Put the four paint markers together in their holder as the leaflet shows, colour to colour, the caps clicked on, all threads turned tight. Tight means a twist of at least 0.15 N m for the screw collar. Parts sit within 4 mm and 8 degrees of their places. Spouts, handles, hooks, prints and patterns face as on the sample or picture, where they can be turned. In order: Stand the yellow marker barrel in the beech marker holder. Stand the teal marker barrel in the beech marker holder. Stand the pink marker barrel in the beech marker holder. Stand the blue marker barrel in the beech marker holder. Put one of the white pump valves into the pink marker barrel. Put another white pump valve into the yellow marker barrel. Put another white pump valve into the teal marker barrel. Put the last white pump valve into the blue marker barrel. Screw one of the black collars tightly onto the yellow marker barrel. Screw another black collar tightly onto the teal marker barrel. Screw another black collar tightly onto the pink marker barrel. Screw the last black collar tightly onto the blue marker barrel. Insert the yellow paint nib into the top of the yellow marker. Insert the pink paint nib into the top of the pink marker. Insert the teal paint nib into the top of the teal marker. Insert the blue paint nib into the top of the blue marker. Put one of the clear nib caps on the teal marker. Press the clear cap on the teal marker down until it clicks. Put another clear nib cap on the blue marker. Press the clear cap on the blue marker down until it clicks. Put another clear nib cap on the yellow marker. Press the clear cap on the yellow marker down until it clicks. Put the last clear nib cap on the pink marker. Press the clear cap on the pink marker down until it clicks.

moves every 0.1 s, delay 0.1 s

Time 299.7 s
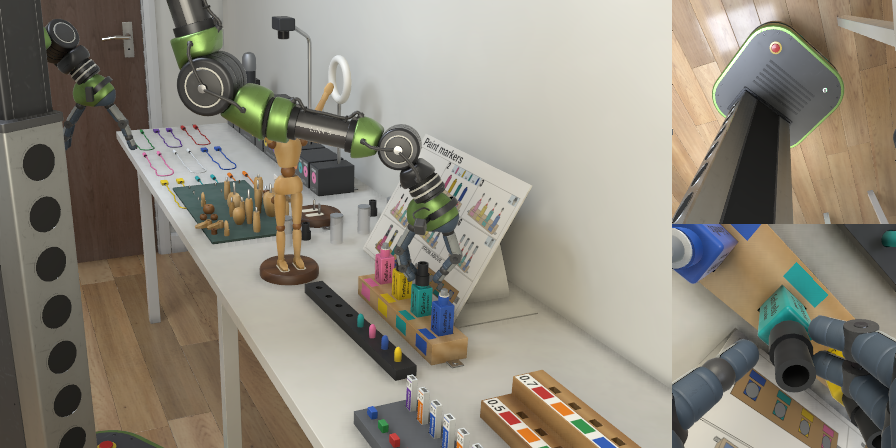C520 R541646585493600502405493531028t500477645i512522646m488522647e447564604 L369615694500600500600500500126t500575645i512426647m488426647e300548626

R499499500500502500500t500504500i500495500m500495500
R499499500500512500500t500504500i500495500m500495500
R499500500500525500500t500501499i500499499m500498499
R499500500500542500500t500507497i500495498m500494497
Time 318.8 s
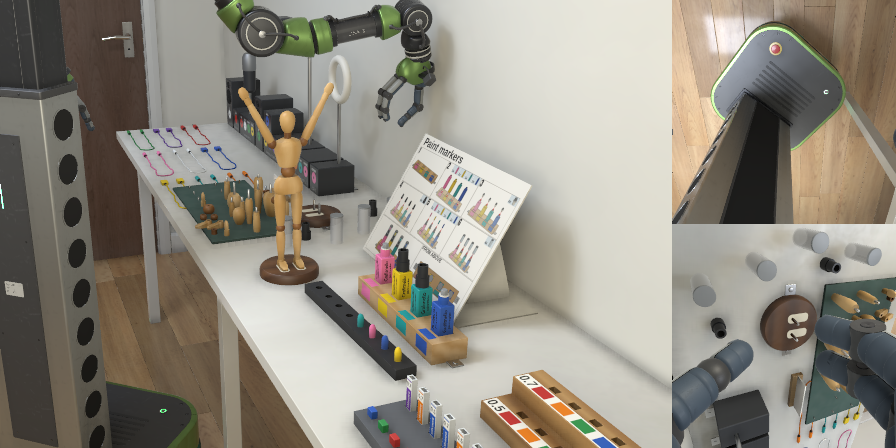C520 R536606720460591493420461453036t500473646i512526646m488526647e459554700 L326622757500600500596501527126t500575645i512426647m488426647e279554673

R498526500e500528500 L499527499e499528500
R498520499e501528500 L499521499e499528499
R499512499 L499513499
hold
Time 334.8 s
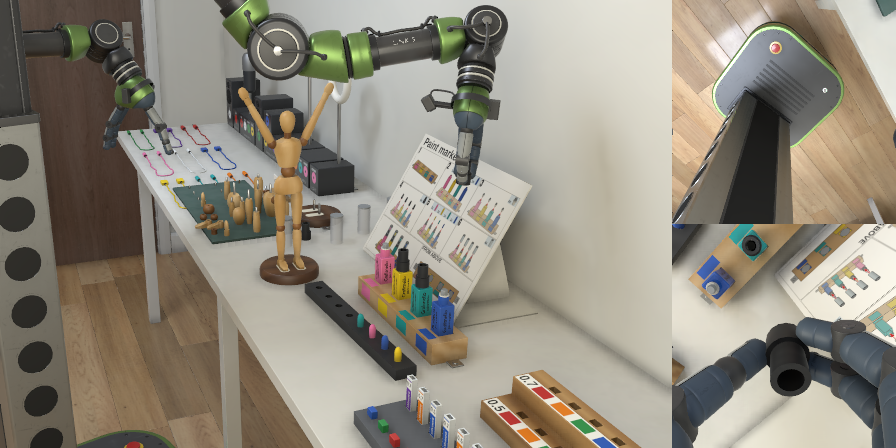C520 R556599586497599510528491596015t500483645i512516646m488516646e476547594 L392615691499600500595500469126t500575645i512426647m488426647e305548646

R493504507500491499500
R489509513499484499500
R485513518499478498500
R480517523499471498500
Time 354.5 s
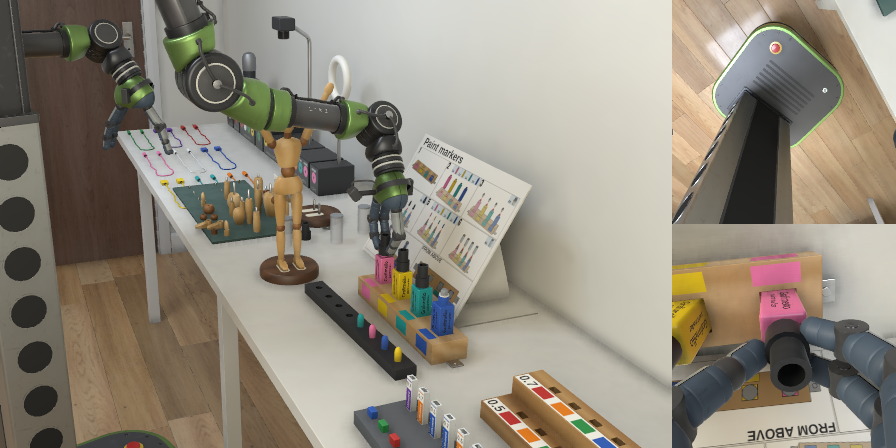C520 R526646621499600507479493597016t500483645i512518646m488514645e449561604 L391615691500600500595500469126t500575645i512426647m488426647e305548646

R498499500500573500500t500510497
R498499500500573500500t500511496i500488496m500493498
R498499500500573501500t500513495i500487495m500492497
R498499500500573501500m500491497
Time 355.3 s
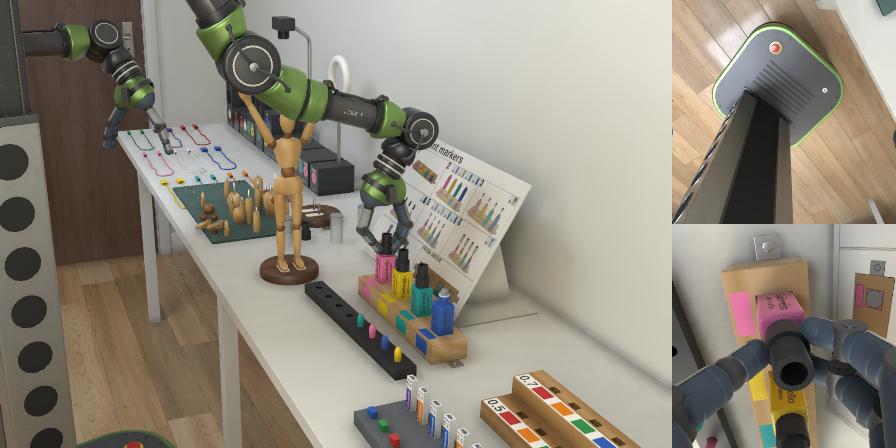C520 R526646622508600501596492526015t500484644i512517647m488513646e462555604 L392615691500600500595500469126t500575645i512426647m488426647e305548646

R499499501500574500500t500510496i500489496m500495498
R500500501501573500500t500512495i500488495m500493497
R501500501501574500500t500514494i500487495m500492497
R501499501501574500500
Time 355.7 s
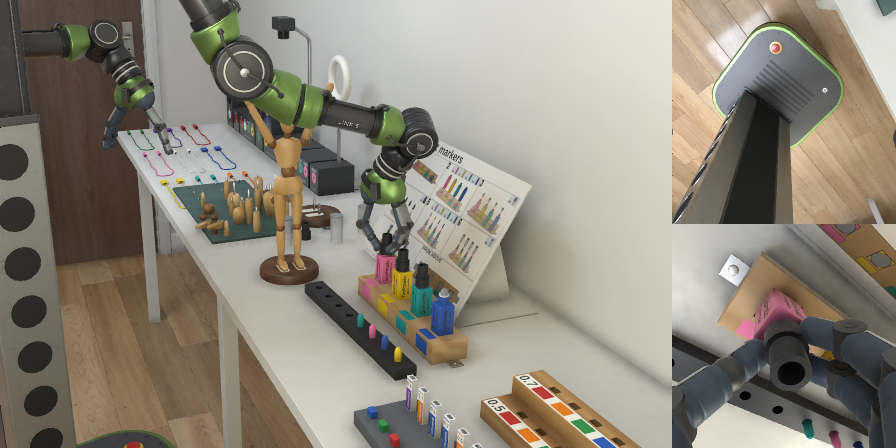C520 R525647622506600495585492448015t500483645i512517647m488513645e459557600 L391615691500600500595500469126t500575645i512426647m488426647e305548646

R501499500501574499500m500493498
R501499500501573499500t500513495
R501499500500573499500t500511496i500489496m500494498
R501499500500573499500t500509498i500491497m500496499
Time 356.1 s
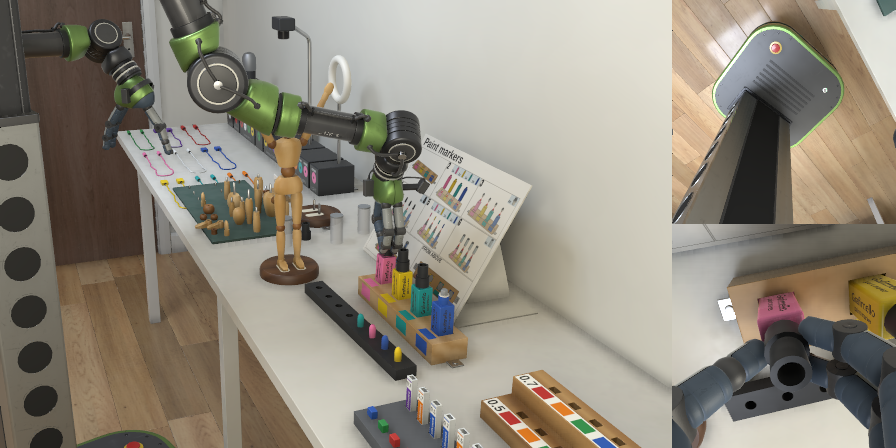C520 R526647622501600492519492402015t500483644i512517646m488513646e448562596 L391615690500600500595500469126t500575645i512426647m488426647e305548646

R501500500500572499500t500510496i500489496m500495498
R501500500501570499500t500512496i500488496m500494498
R500500500501564499500
R500499500501554498500t500510496i500489496m500495498
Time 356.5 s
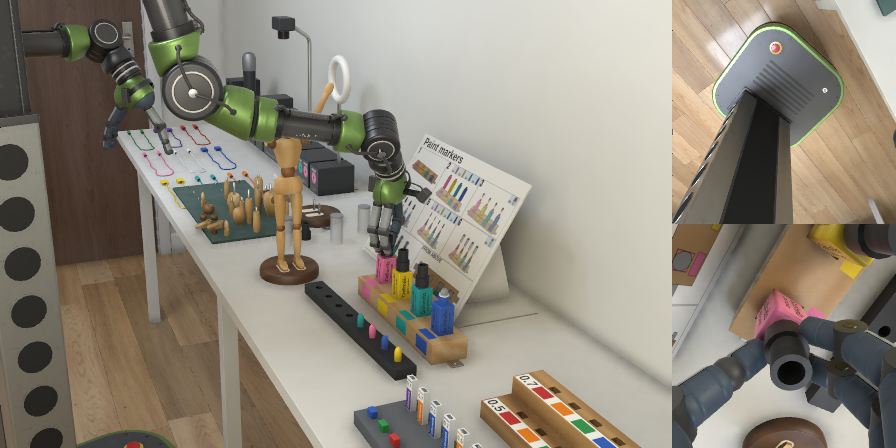C520 R526647622495600493443491418015t500483645i512517647m488513646e438565595 L391615691500600500595500469126t500575645i512426647m488426647e305548646

R501499500501540498500
R500499500501524499500t500509497i500490496m500496499
hold
hold
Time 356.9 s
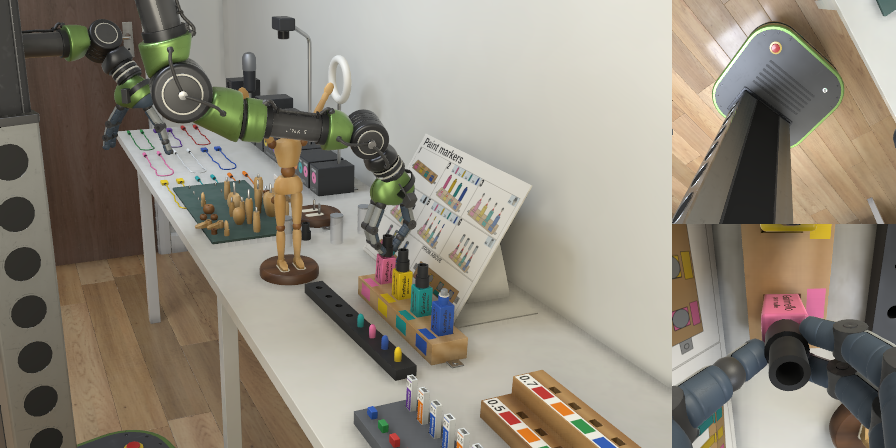C520 R526647622493600497410493457015t500483645i512517647m488513646e434566595 L391615691500600500595500469126t500575645i512426647m488426647e305548646

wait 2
Rt500507498i500492498m500496499
Rt500503499i500497499m500499499
Rt500499500i500501500m500501500
R499500500499498500500t500498500i500502500m500502500
R499500500499488500500t500497500i500503500m500503500
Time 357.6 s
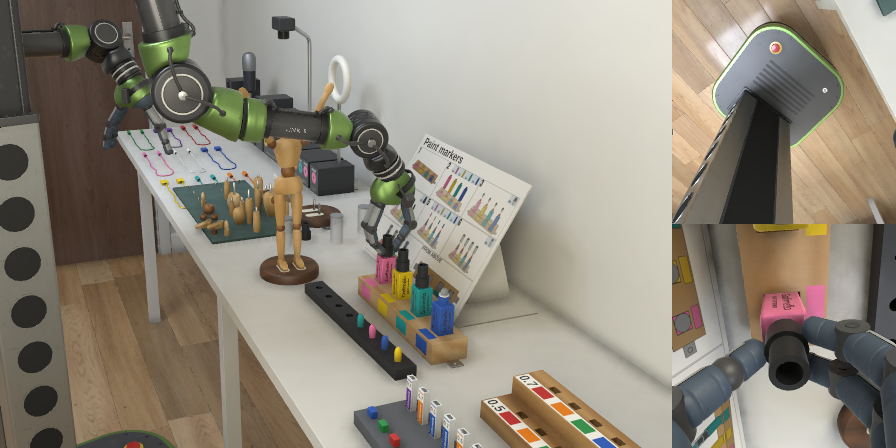C520 R526647622493600498409493459018t500482645i512519647m488515646e434566595 L391615690500600500595500469126t500575645i512426647m488426647e305548646

R499500500500475500500t500496500i500504500m500504500
R499500500500459500500t500496500i500504500m500507500
R499499501500446500500i500502499
R498499501500435500500
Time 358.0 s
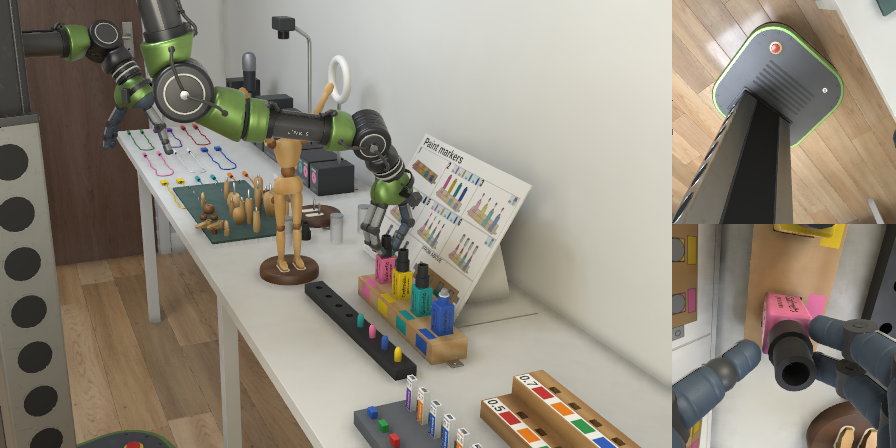C520 R526647622494600495424492435027t500477645i512523647m488520646e435565595 L391615691500600500595500469126t500575645i512426647m488426647e305548646

R498499501501428500500m500502501
R499499501502424500500t500499500
R499499501502423500500
R499499501501422500500i500500501
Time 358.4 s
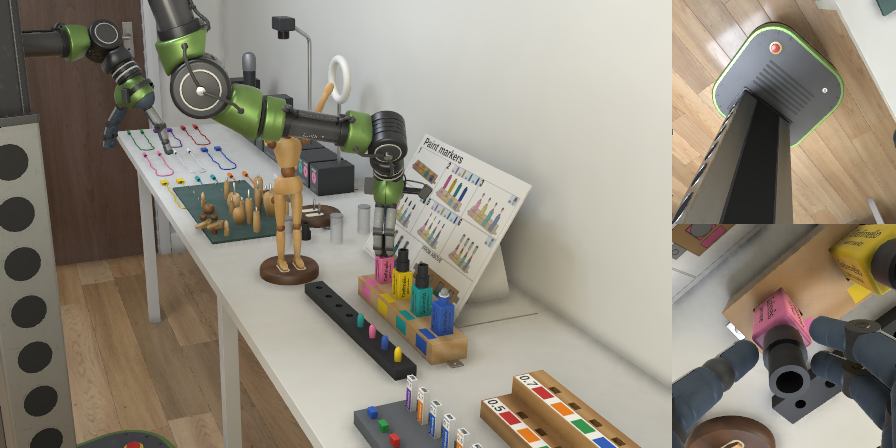C520 R526647622500600492503492400030t500476645i512523646m488523647e446563596 L391615690500600500595500469126t500575645i512426647m488426647e305548646

R498499500501423500500
R498498500500423501500
R497498499500423501500
R498498499500422501500
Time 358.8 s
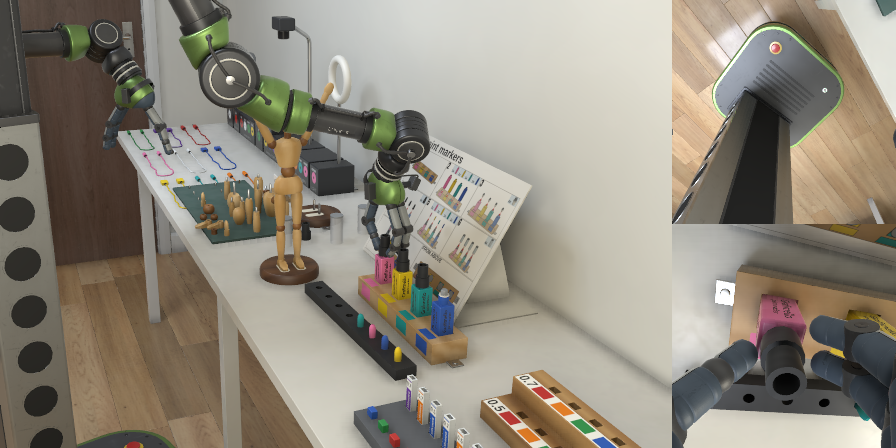C520 R526647622506600494571492430030t500476645i512523647m488523647e454560598 L392615690500600500595500469126t500575645i512426647m488426647e305548646

R498499499500422501500
R498499499500423501500
R498499499499423501500
R499498499499423501500
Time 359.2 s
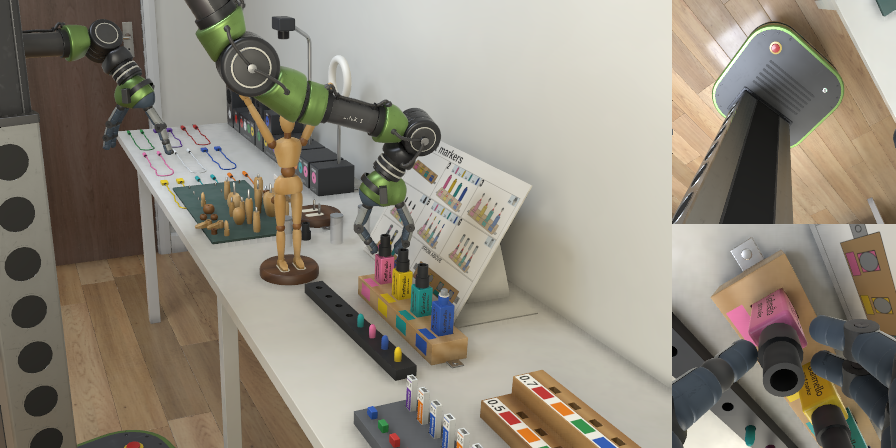C520 R526647622508600501599492508030t500476645i512523647m488523647e462555602 L392615691499600500595500469126t500575645i512426647m488426647e305548646

R499499499499423501500
R499499498499423501500
R499499498499422500500
R500498499499422500500
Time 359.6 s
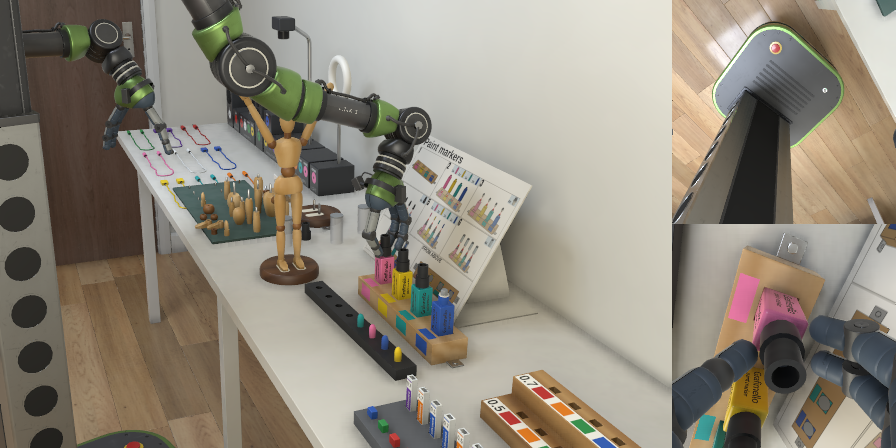C520 R526647621505600506559492581030t500476645i512523647m488523647e459556605 L392615691500600500595500469126t500575645i512426647m488426647e305548646

R500499499499422500500
R500499500499423500500
R500499499499423500500
R500499500500423499500
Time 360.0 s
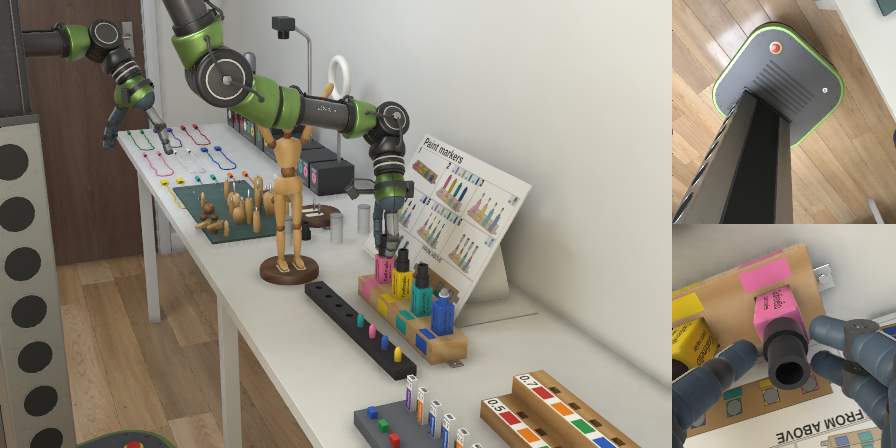C520 R526647622498600508477492597030t500476645i512523647m488523647e449561604 L391615691500600500595500469126t500575645i512426647m488426647e305548646

R500499500500423499500
R500499500500431499500
R500499499500443498500
R500499499500462498500
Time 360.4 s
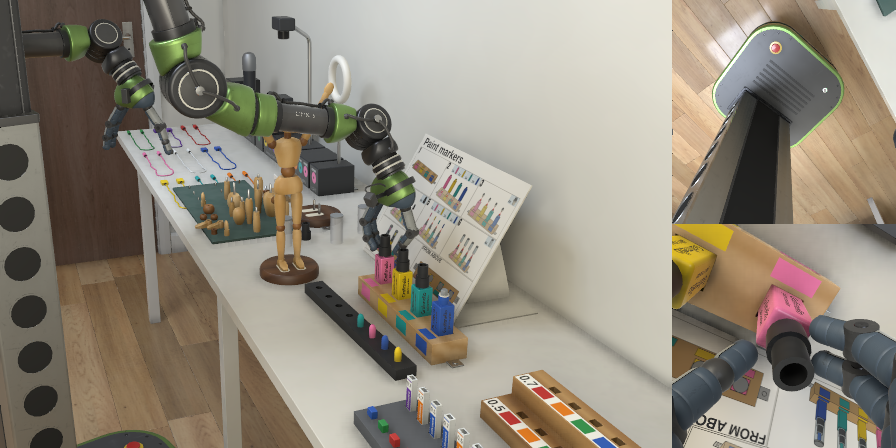C520 R526647622493600504413492549030t500476645i512523647m488523647e439564599 L391615691500600500595500469126t500575645i512426647m488426647e305548646

hold
R500499500500492499500
hold
hold
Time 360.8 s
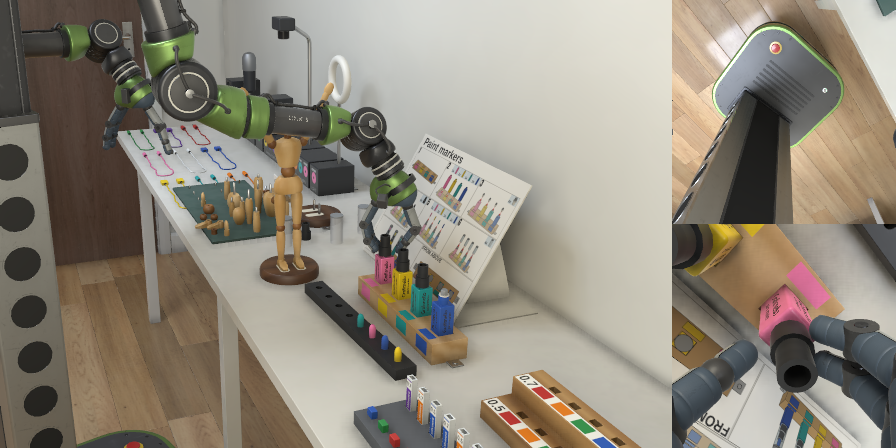C520 R527647622494600502403493525030t500476645i512523647m488523647e435565597 L391615690500600500595500469126t500575645i512426647m488426647e305548646

hold
Rt500504501i500494500m500494500
hold
Rt500505500i500494500m500494500
Rt500506500i500495500m500495500
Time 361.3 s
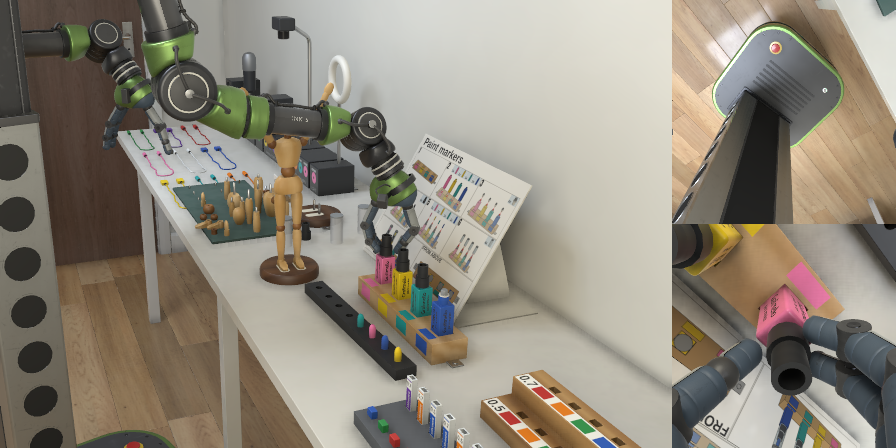C520 R527647622494600502403493525021t500480646i512518647m488518647e435565597 L391615690500600500595500469126t500575645i512426647m488426647e305548646

Rt500507497i500495498m500495498
R499500500500502500500t500513494i500490496m500490496
R499500499500511500500t500517492i500487494m500487494
R499499499500524500500t500515493
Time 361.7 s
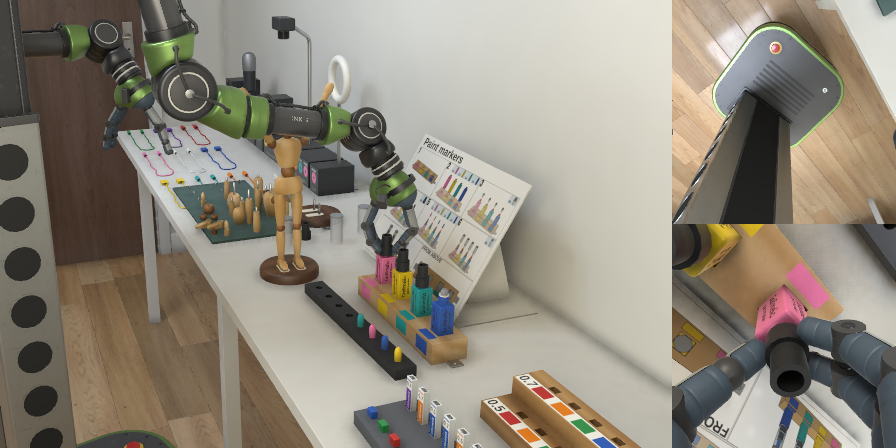C520 R526647622493600502404493528016t500483644i512516646m488516646e435565597 L391615691500600500595500469126t500575645i512426647m488426647e305548646

R499499499500542500500t500516493i500486495m500486494
R499499499500557500500t500518492i500485494m500484494
R499499499500567500500t500513495i500489496m500488496
R499499499500572500500t500515494i500488495m500486495
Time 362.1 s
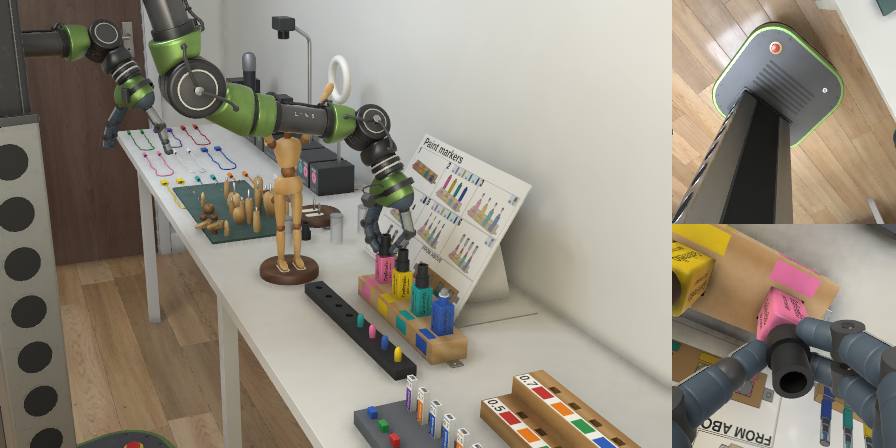C520 R526647621495600506426492566015t500484644i512515646m488516646e438564599 L391615690500600500595500469126t500575645i512426647m488426647e305548646

R499499499499574500500t500517492i500486494m500484493
R499498499499574500500t500519491i500484493m500483492
R498498500499574500500
R498498500499573501500m500482492
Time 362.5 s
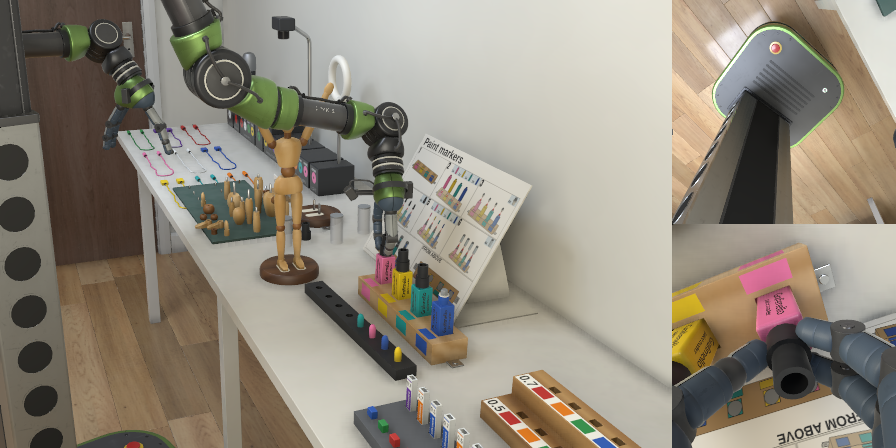C520 R526647621501600508497492600015t500484644i512515646m488516646e448561604 L392615691500600500595500469126t500575645i512426647m488426647e305548646

R497499500500573501500t500520491i500483493
R498499500500574501500
R498499501501574501500
R498498501501574501500
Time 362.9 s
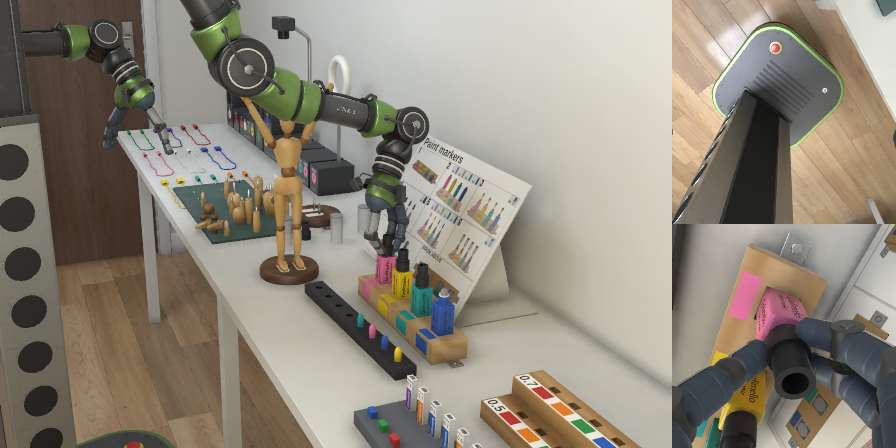C520 R526647621506600504578493563014t500484644i512515646m488516646e461556605 L392615691500600500595500469126t500575645i512426647m488426647e305548646

R498498501501574500500
R499498501501574500500
R499499501501574500500
R499499502501573500500
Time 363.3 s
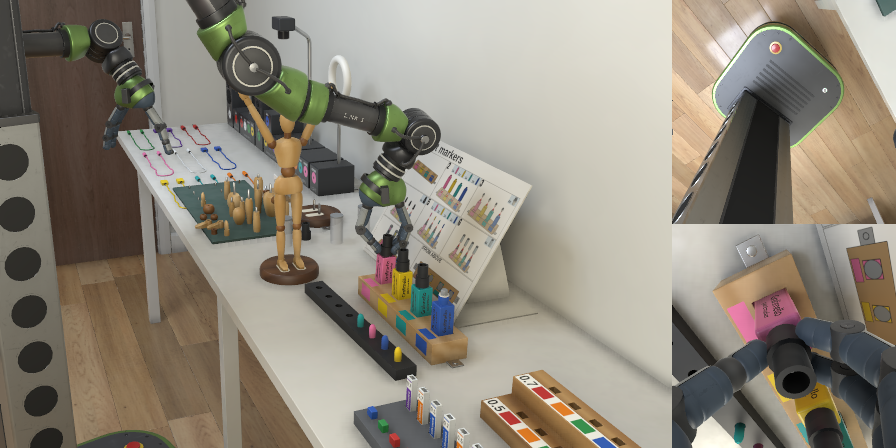C520 R526647622508600499600492496014t500484644i512515646m488516646e462555603 L392615690500600500595500469126t500575645i512426647m488426647e305548646

R499499501501573500500
R500499501501574500500
R500499501501574500500
R500499501501574500500
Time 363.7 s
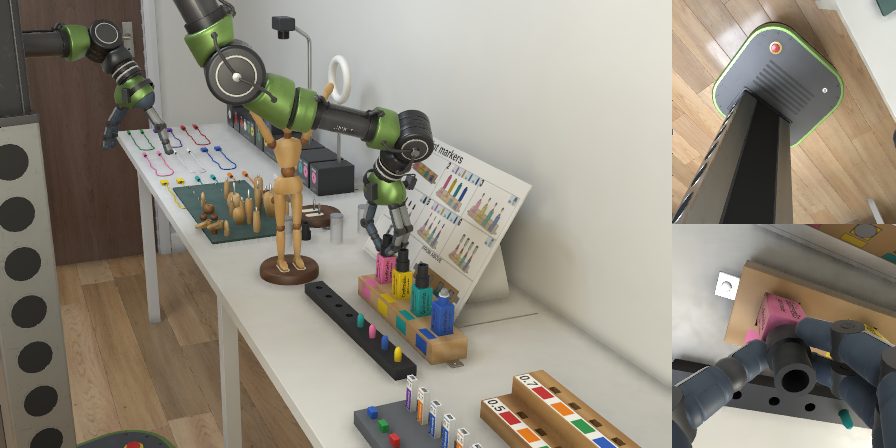C520 R526647622505600494565492425014t500484644i512515646m488516646e457558598 L392615690500600500595500469126t500575645i512426647m488426647e305548646

R500499500501573500500t500517493i500485494m500483493
R500499500501572500500t500518492m500482492
R500499500501562499500t500519492i500485494m500481492
R500499500501550499500i500486494
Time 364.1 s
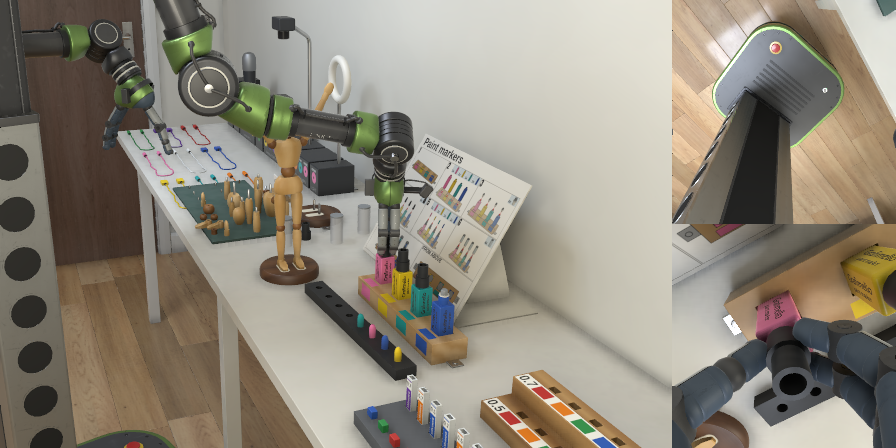C520 R526647622498600493491492401015t500484644i512513645m488517646e446563596 L391615691500600500595500469126t500575645i512426647m488426647e305548646

R499499500501531499500i500489495m500478491
R498499501500516500500
R498499501t500517493i500492497
hold
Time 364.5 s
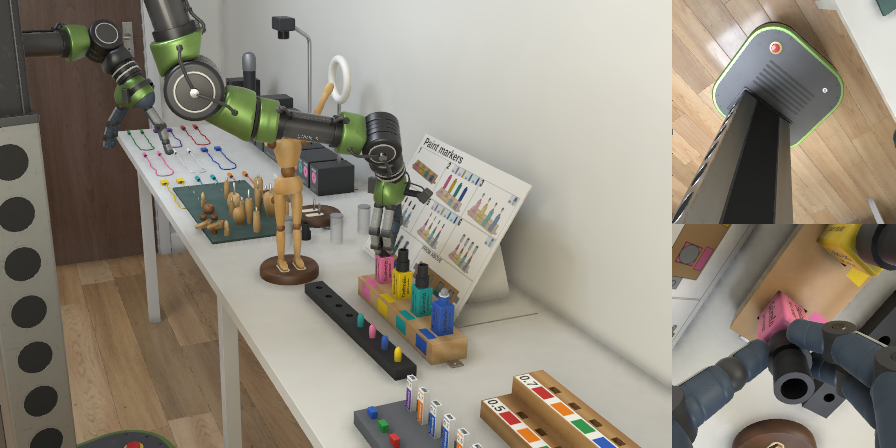C520 R526647622496600494457493410013t500485644i512510645m488519647e440564595 L392615690500600500595500469126t500575645i512426647m488426647e305548646

Rt500516493i500493497m500478491
hold
Rt500508497i500497498m500488496
Rt500501500i500499500m500499500
Rt500498500i500501500m500501500
Rt500497500i500503500m500502500
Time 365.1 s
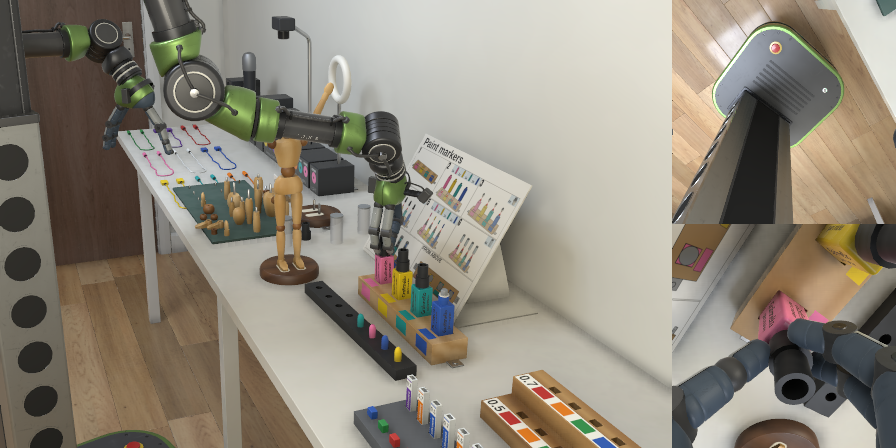C520 R527647622496600494457493410014t500484644i512511645m488520647e440564595 L392615690500600500595500469126t500575645i512426647m488426647e305548646

Rt500496500i500505500m500502500
Rt500492500i500513500m500507499
Rt500492501i500514501
Rt500494501i500510501m500503499
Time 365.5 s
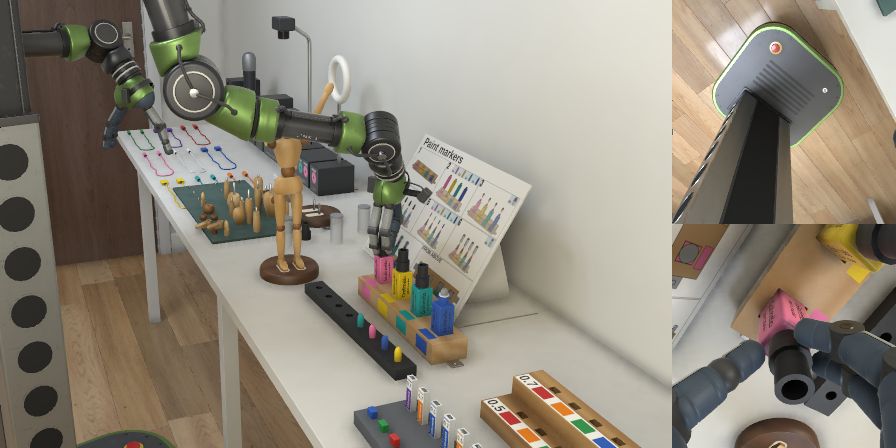C520 R526647622496600494457493410028t500477644i512519645m488525647e440564595 L391615691500600500595500469126t500575645i512426647m488426647e305548646

Ri500505501
hold
Rt500499500
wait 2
R499491500t500502500i500499500m500499500
R499481500t500505499i500497500m500497500
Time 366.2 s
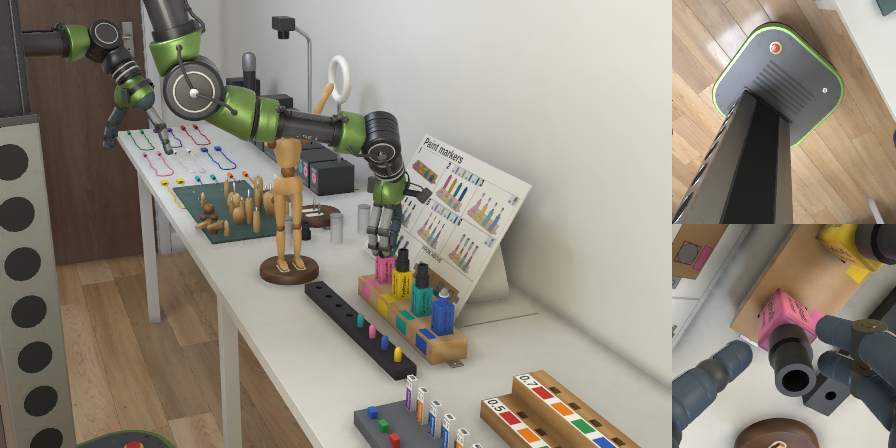C520 R526647622496600494457493410037t500473645i512526646m488527646e439565595 L391615691500600500595500469126t500575645i512426647m488426647e305548646

R499467500500498498500t500501500i500499500m500499500
R498455500500495497500t500498500i500501500
R496442502499489493500t500497501
R495433504498483489500
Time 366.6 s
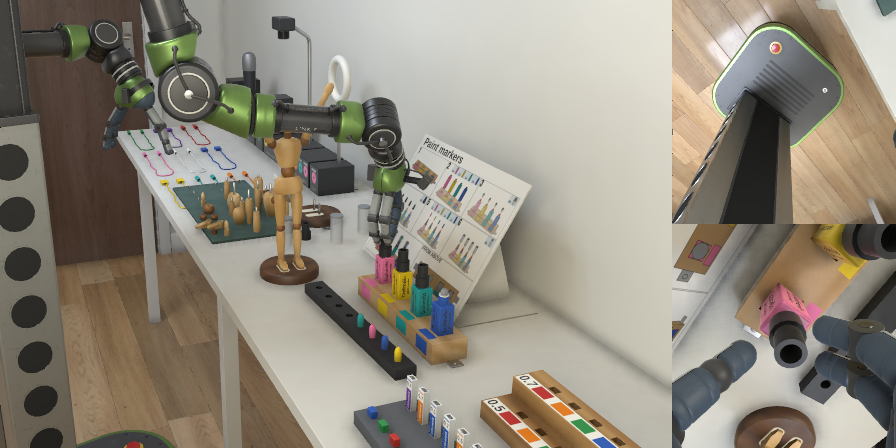C520 R526639622498600494458493409034t500474645i512525646m488525646e437565595 L392615690499600500595500469126t500575645i512426647m488426647e305548646

R492429505497478486500
R491427506497476484500
R490427507497474483500
R489427508496474482500
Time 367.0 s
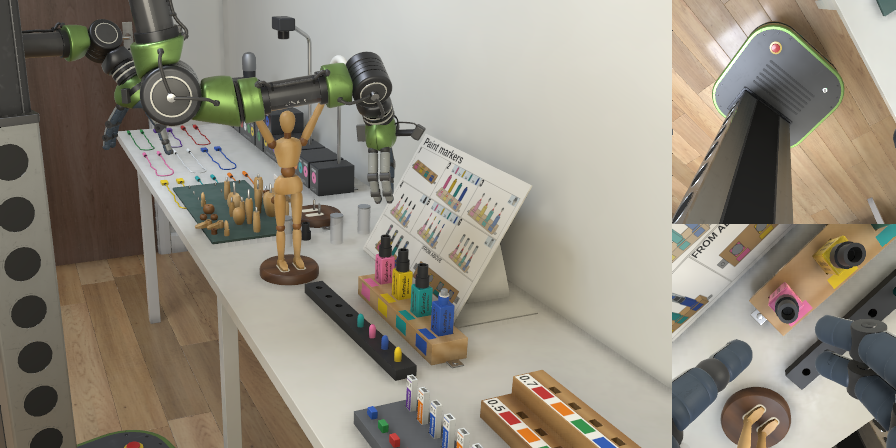C520 R525617624513599492477496403036t500472646i512526646m488526646e429566593 L391615690500600500595500469126t500575645i512426647m488426647e305548646

R489427508496473481500
R489429508496474480500
R490435507496476480500
R491443506496480481500
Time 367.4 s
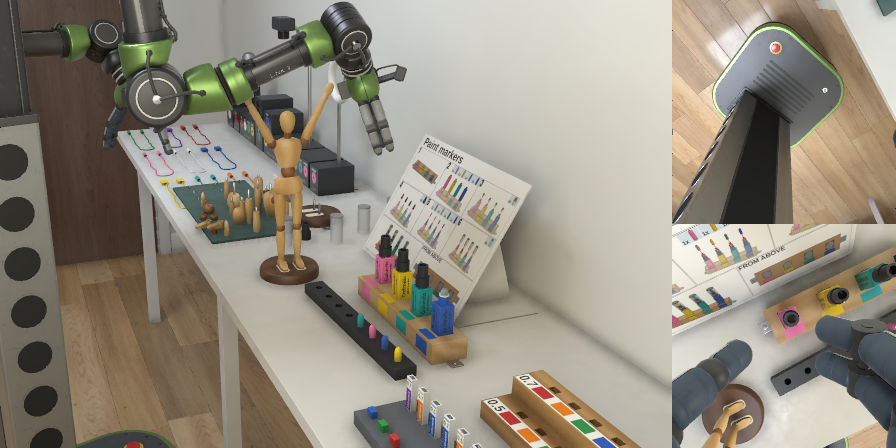C520 R522593626536593495505493400037t500472646i512526646m488526646e424567593 L391615690500600500595500469126t500575645i512426647m488426647e305548646

R493456504497484485500
R495468503498489489500
R496482502499493494500
R498491501
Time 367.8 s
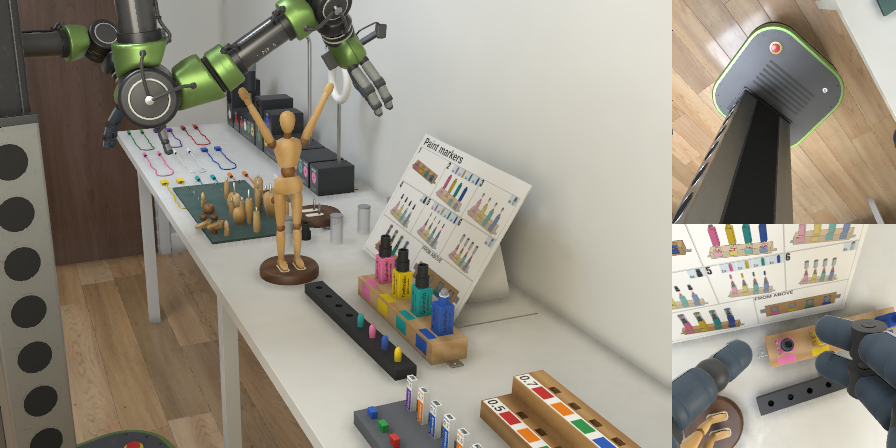C520 R520577628553585501523487404037t500472646i512526646m488526646e421567592 L391615690500600500595500469126t500575645i512426647m488426647e305548646

R499497500500499499500
hold
hold
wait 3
R500500499
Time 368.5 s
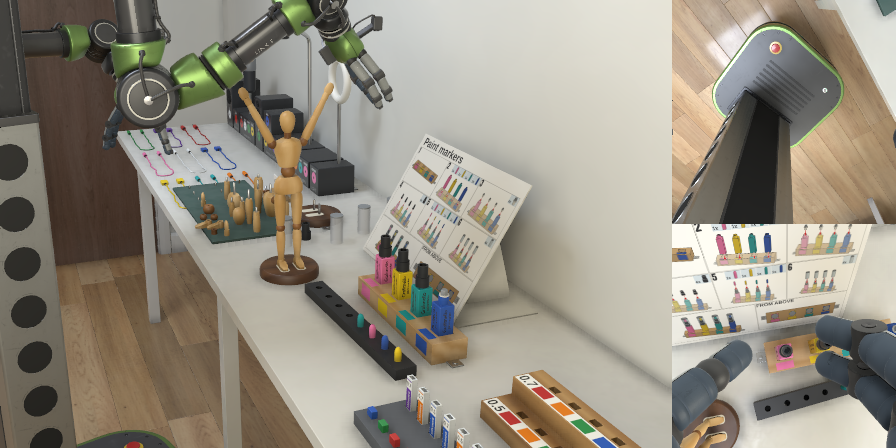C520 R520575629555584502526486404037t500472646i512526646m488526646e421567592 L391615690500600500595500469126t500575645i512426647m488426647e305548646

hold
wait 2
B500501501
B503507508
B508520521
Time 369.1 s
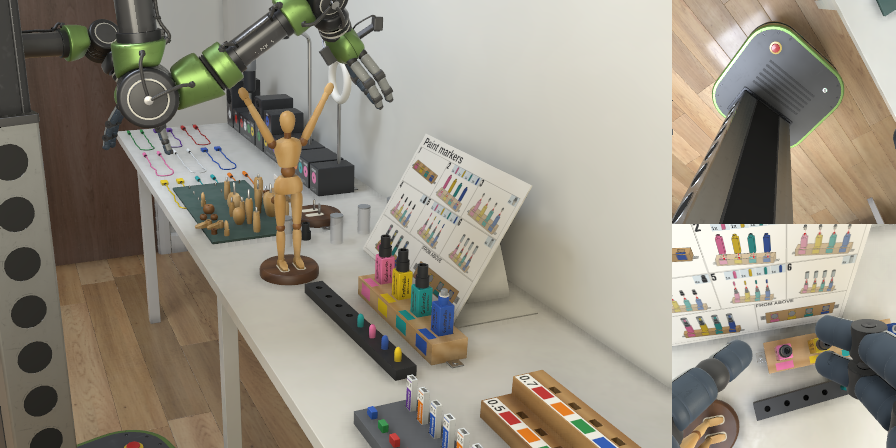C520 R520575628555584502526486404037t500472646i512526646m488526646e421567592 L391615691500600500595500469126t500575645i512426647m488426647e305548646

B514534536
B518546548
B521554557
B522558560
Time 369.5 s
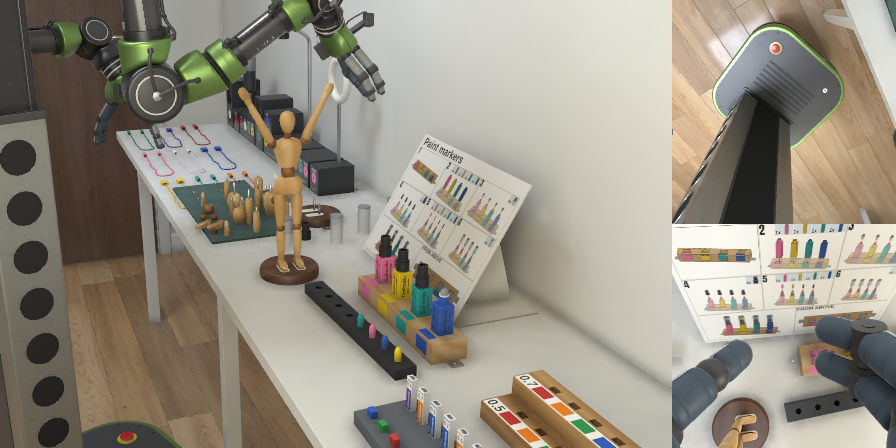C520 R514575660554584509536486408037t500472646i512526646m488526646e418567618 L379615707499600500598501480126t500575645i512426647m488426647e298548655

B521557559
B519551553
B515541544
B510527530
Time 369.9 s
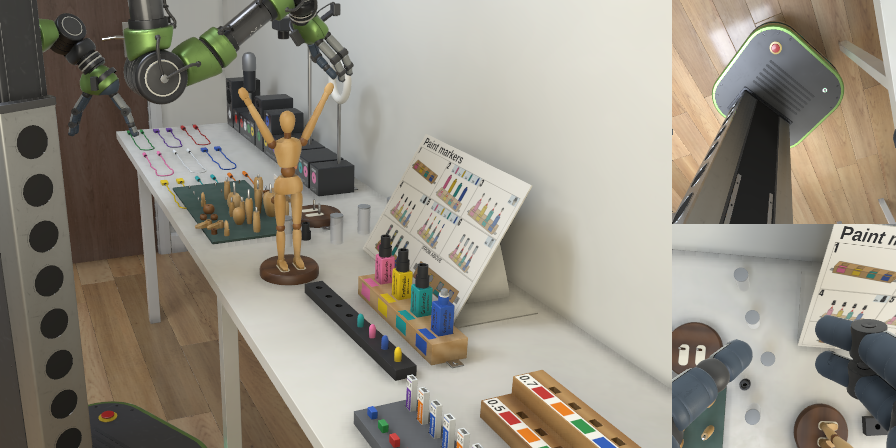C520 R498575709552584516551485415037t500472646i512526646m488526646e412567647 L357615733500600499600500496126t500575645i512426647m488426647e285548666

B505513515
hold
hold
hold
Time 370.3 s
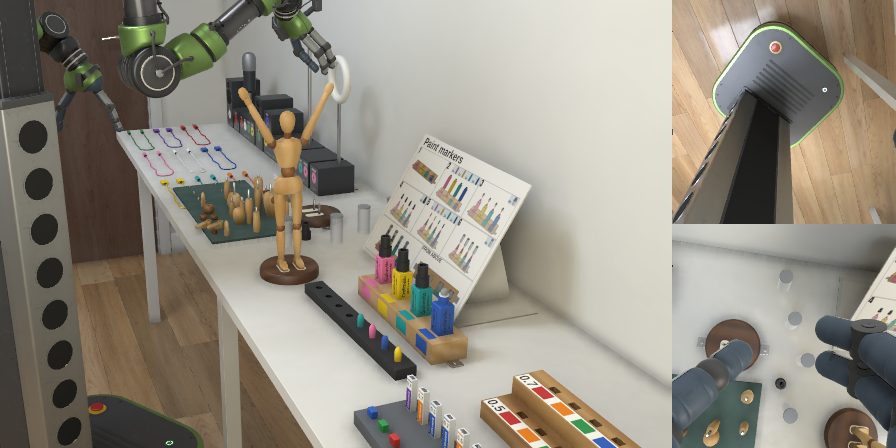C520 R492575718552583519554485417037t500472646i512526646m488526646e410567652 L351615737500600500600500500126t500575645i512426647m488426647e282548668

hold
hold
hold
hold
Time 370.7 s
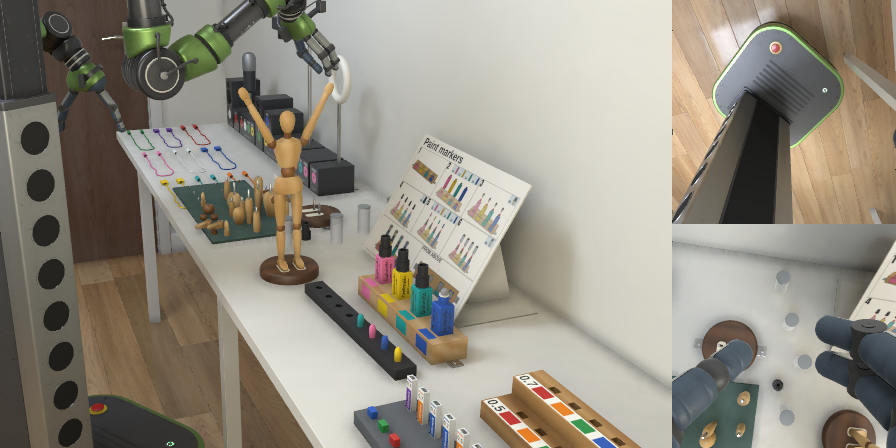C520 R494575717551584519554486417037t500472646i512526646m488526646e410567652 L352615736499600500600501500126t500575645i512426647m488426647e284548668

hold
hold
R500505498498497500500
R498512499496493499500
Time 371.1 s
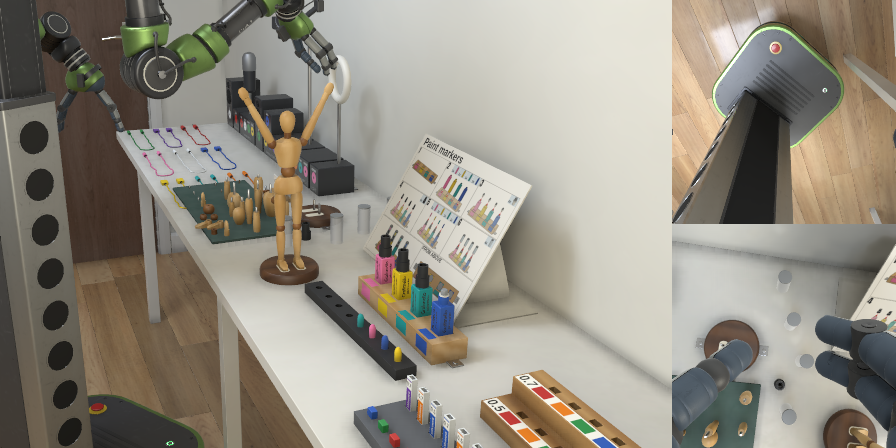C520 R493575718552584519554486417037t500472646i512526646m488526646e410567652 L352615737500600500600500500126t500575645i512426647m488426647e283548668

R496521500492486499500
R494530500489481498500
R494538500485475497500
R493544499483471497500
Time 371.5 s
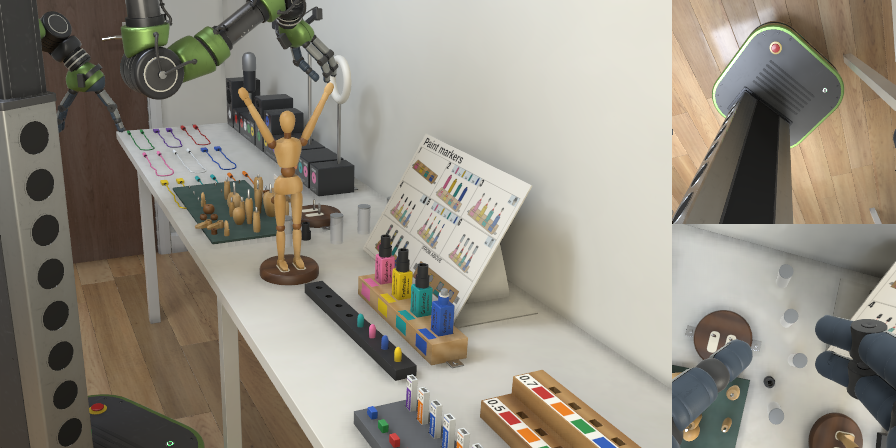C520 R493581717550584519563479425037t500472646i512526646m488526646e410567652 L352615737500600500600500500126t500575645i512426647m488426647e283548668

R493547499483468496500
R493548498483466496500
R493547497484466495500
R493546497485465495500
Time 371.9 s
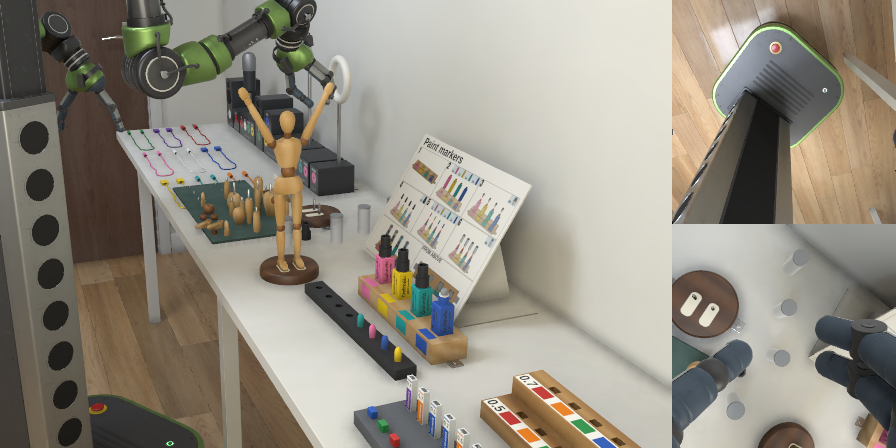C520 R491595717547586520582465456037t500472646i512526646m488526646e411567652 L352615737500600500600500500126t500575645i512426647m488426647e283548668

R493544496485465495500
R493542495486465496500
R494540495486465496500
R495538494487465497500
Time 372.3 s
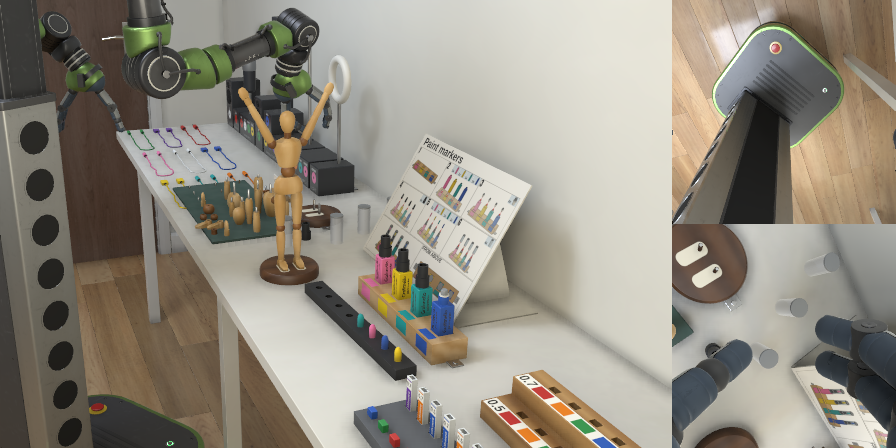C520 R489610716544587523590456497037t500472646i512526646m488526646e411567653 L352615737500600500600500500126t500575645i512426647m488426647e283548668

R496535494487464497500
R496533494488464497500
R496531494488464498500
R497530493489464498500
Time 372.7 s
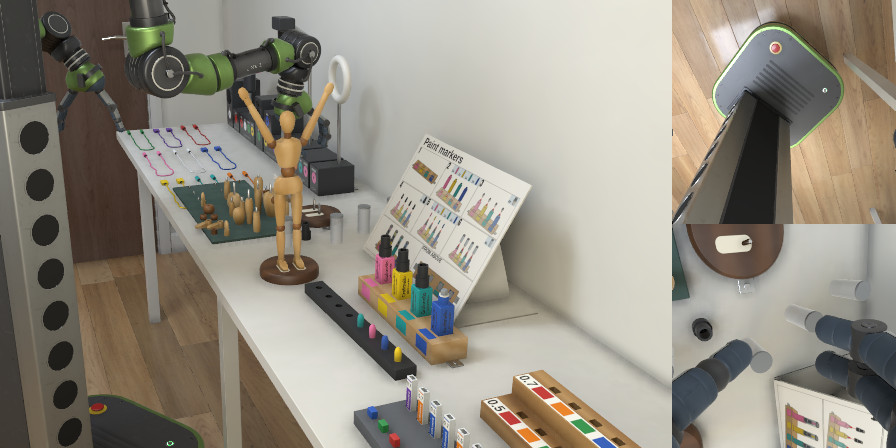C520 R487622715537589527581455538037t500472646i512526646m488526646e412567654 L352615737500600500600500500126t500575645i512426647m488426647e283548668

R497527492489464499500
R497526492489464499500
R498523493489464500500
R498522493489464500500
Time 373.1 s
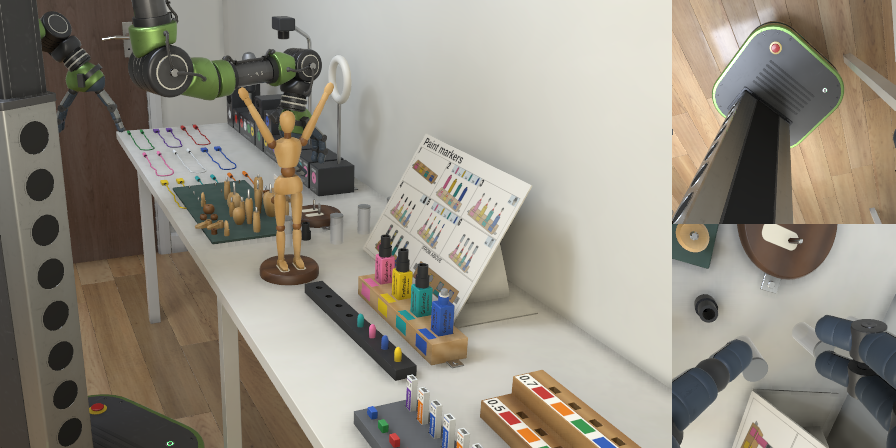C520 R486633712526592528554462575037t500472646i512526646m488526646e415567656 L352615737500600500600500500126t500575645i512426647m488426647e283548668

R498520493489464501500
R498519492489464501500
R498518492489465501500
R498517493489465501500
